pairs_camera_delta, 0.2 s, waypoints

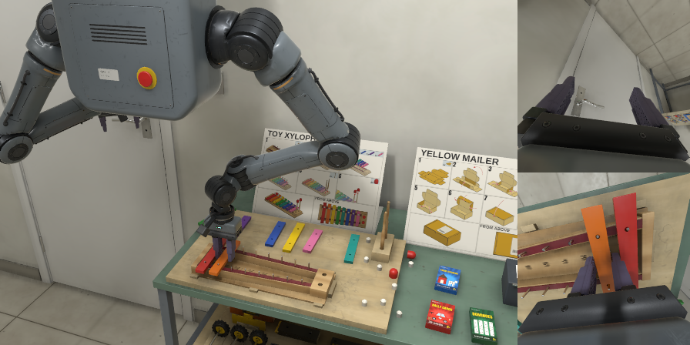R -96 235 1471, 3 89 46, -93 -14 33, 29. L -459 -159 1713, -9 57 82, -97 13 -20, 94. Base. Camera 944, -3 -89 -46

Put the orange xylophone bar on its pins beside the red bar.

R: position x=+0 y=+0 z=+0 rotation rx=-0.1 ry=-0.1 rz=+0.0 grip=+11 | L: position x=+0 y=+0 z=+0 | base forward=+0 left=+0 turn_left=+0.0
